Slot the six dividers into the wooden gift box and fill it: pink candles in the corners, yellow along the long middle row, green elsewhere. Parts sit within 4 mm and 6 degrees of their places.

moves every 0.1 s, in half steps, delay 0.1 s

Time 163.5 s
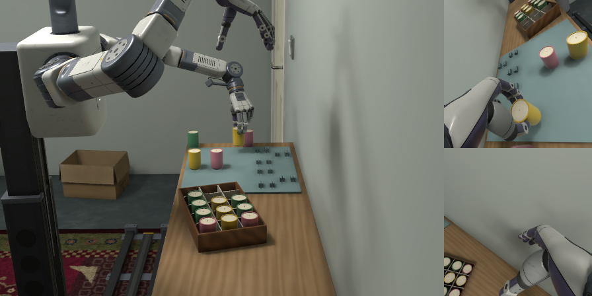C520 R510558586500600500600500507096t515488623i521606624m504606625r487607622l472604602e454557523 L508665763500600500465500594040t515482624i523427626m506427625r490460562l479461556e427591771

L483458392500484500500r500500497l500500498
L482480384500482500500
L481496379500480500500t501487498r500499497l500500498e478486511
L481498375498480500500e487488506
L481500376498480500500e498490502
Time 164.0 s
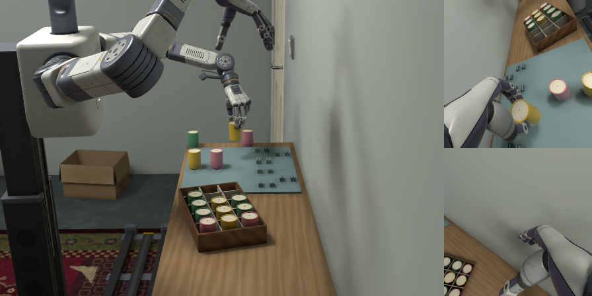C520 R510558586500600500600500507096t515488623i521606624m504606625r487607622l472604602e454557523 L504657738500600501453499588040t515482624i523427626m506427625r490459558l479460553e419586775

L481498375498482500500r499499499l500499499e513492496
L481500377498480500500
L481498375498480500500
L481500377500480500500r500498499l500499499
L481498375500480500500
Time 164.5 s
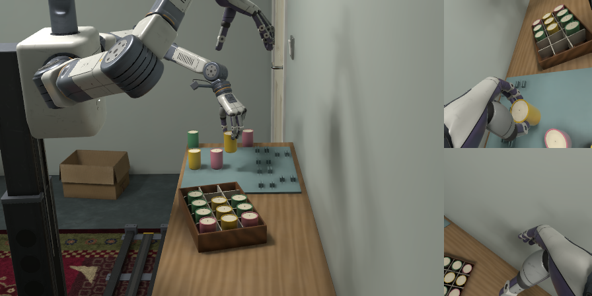C520 R510558586500600500600500507096t515488623i521606624m504606625r487607622l472604602e454557524 L500657709500600500440500580040t515482624i523427626m506427625r490458557l478459552e424585773

L481500377500480500500
L481498377498480500500e565504464
L481500377498480500500
L481498377500480500500
L481500377500480500500
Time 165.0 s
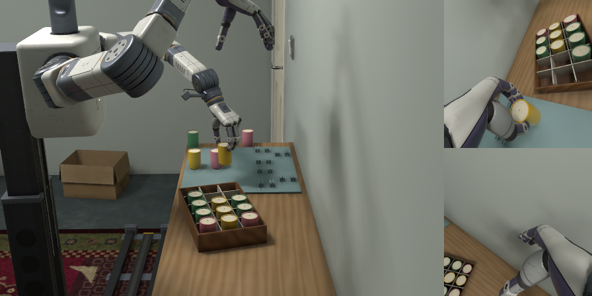C520 R510558586500600500600500507096t515488623i521606624m504606625r487607622l472604602e454557523 L496657680500600500428500570040t515482624i523427626m506427625r490457556l478458551e439587764

L483498378500480500500
L483500378498480500500e578538417
L483500380500480500500e578536407
L482504384500482500500e572532402
L485506394500484500500
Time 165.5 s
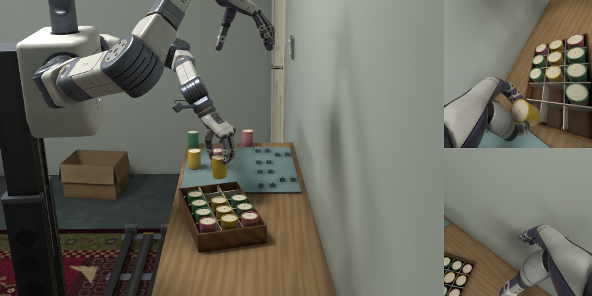C520 R510558586500600500600500507096t515488623i521606624m504606625r487607622l472604602e454557524 L491658652500600500418500557040t515482624i523427626m506427625r490457556l478458551e457596745

L487506417500486500500
L489504442500490500500
L495504471
hold
hold
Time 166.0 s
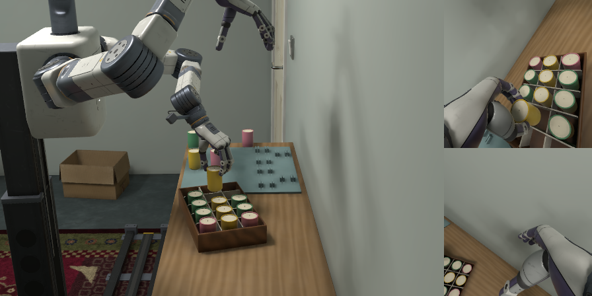C520 R510558586500600500600500507096t515488623i521606624m504606625r487607622l472604602e454557524 L489659637500600501414499550040t515482624i523427626m506427625r490457556l478458551e464601732

hold
hold
L500508500
L500522500
L500544502
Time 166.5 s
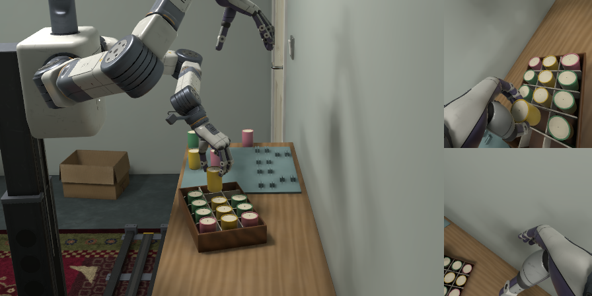C520 R510558586500600500600500507096t515488623i521606624m504606625r487607622l472604602e454557524 L489660637500600500414499550040t515482624i523427626m506427625r490457556l478458551e463602732

L500560502498500498500
L498570502e488536496
L498570502
L498556500
L500540500
